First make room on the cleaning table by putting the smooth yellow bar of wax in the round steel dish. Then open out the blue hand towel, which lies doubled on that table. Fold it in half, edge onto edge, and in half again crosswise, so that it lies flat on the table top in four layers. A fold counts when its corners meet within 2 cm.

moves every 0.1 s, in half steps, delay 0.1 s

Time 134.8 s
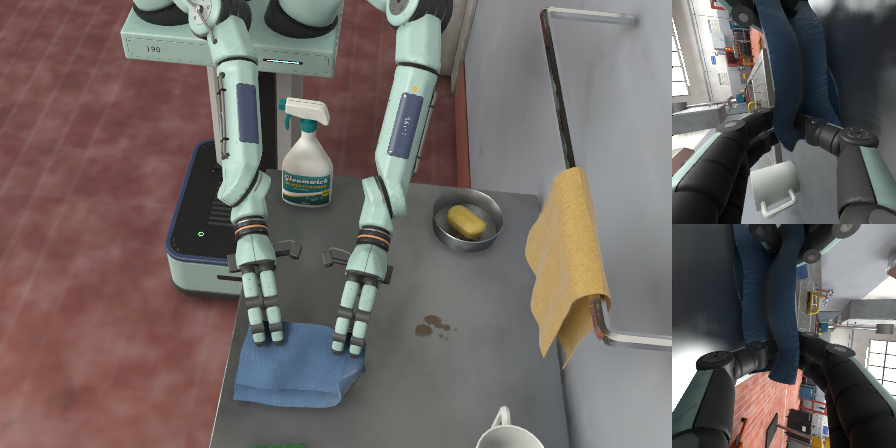C550 R485766414521533408499406466009t500482675i515509680m485516677e453706557 L519766410477537410506593536007t500524675i515496679m485493677e548685541

hold
hold
L498498499
R497500501
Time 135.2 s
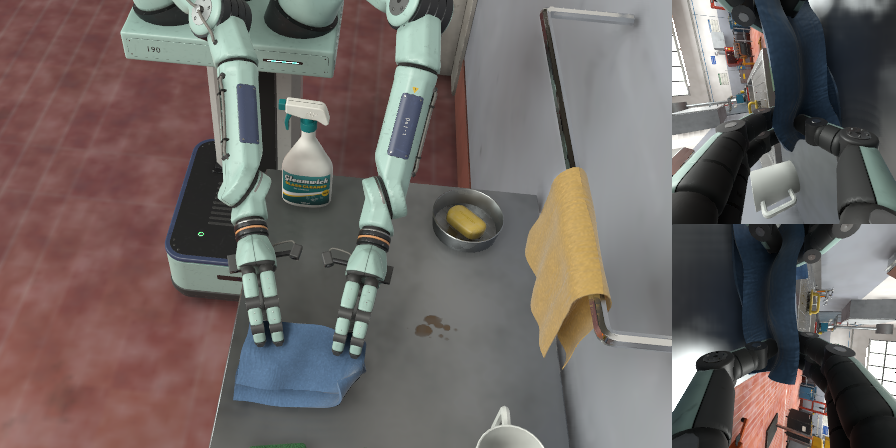C550 R485766413521533408499406466009t500482675i515509680m485516677e453706557 L519766410477537410506593536007t500524675i515496679m485493677e548685541

L498498499
hold
hold
L500500500
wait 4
R495486496491500501500 L499486497491500501500
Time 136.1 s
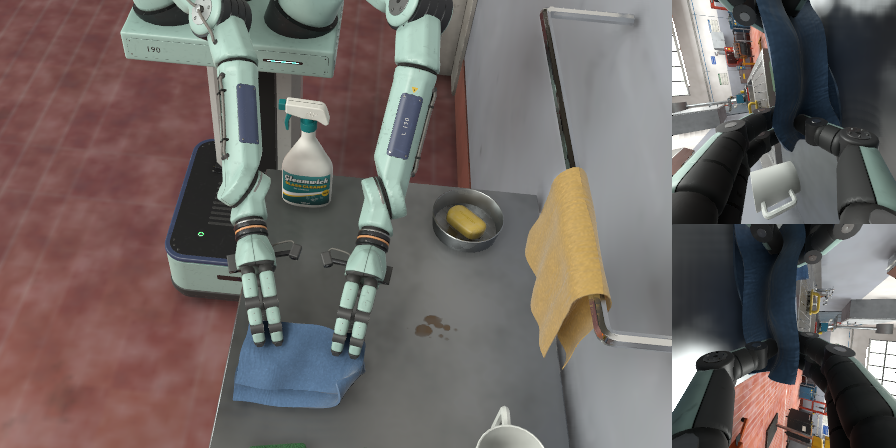C550 R485766414521533408499406466009t500482675i515509680m485516677e453706557 L519766409477537410506593536007t500524675i515496679m485493677e548685541

R494474493484500502500 L496472494484500502500
R495468491480500502500 L496466494480500502500
R495468491480500502500 L496468494480500502500
R496478494 L498480495487500501500
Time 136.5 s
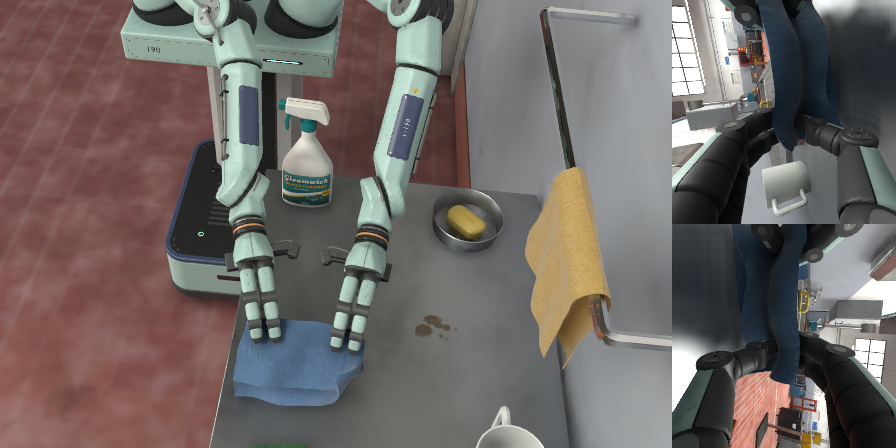C550 R484761412521523405499403476008t500482675i515509680m485516677e455708558 L518760408477527406505596526007t500524675i515496679m485493677e549686541

hold
R497498501497502501500 L500498500
hold
R500500500498500499500
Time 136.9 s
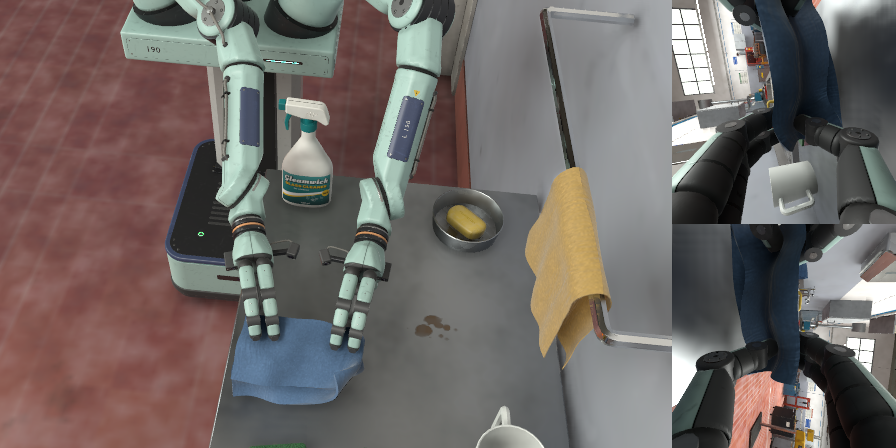C550 R483759412520520404500402480008t500482675i515509680m485516677e457710559 L518758408477523405505597522007t500524675i515496679m485493677e549687541

hold
hold
R499500502
hold
